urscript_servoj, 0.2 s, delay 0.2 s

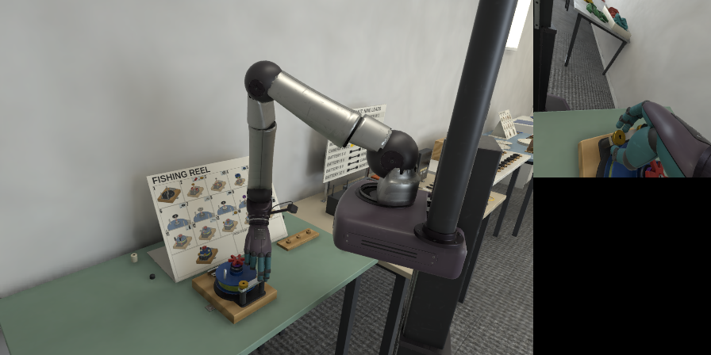R joints -6 66 -16 108 -116 -56 -2, 351 48 105, -2 4 -100, -45 89 4, 31, tips 15 24 124, 23 69 125, 6 70 125, -10 40 66, -21 39 60. Torso joints 938. Base. Camera 17 857 732, 36 -86 -35, -91 -41 6
servoj([-0.1076, 1.1599, -0.2845, 1.8835, -2.0177, -0.9725, -0.0264])
rq_move(174)
set_thumb([0.015, 0.024, 0.124])
set_index([0.023, 0.069, 0.125])
set_middle([0.006, 0.070, 0.125])
set_ring([-0.010, 0.040, 0.066])
set_little([-0.021, 0.039, 0.060])
set_torso([0.938])
set_base([0.000, 0.000, 0.0000])

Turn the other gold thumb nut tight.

servoj([-0.1102, 1.1613, -0.2852, 1.8818, -2.0196, -0.9728, -0.0227])
rq_move(199)
set_thumb([0.015, 0.029, 0.124])
set_index([0.023, 0.064, 0.125])
set_middle([0.006, 0.065, 0.125])
set_base([0.000, 0.000, 0.0001])
